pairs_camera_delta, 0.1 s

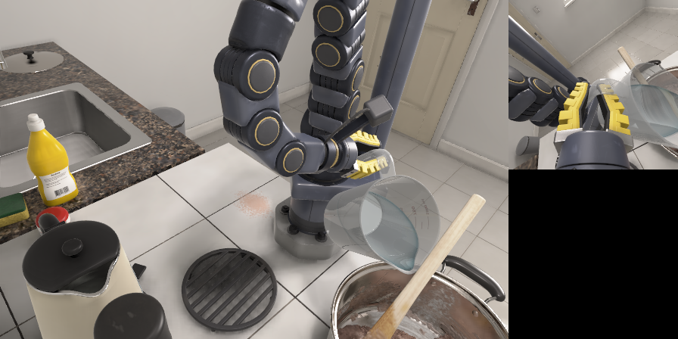R 169 -23 527, 81 -2 59, 24 92 -30, 8. Camera 608, 5 -80 -60

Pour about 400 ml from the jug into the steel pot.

position x=+2 y=+4 z=-5 rotation rx=+5.0 ry=-0.5 rz=+1.9 grip=-5
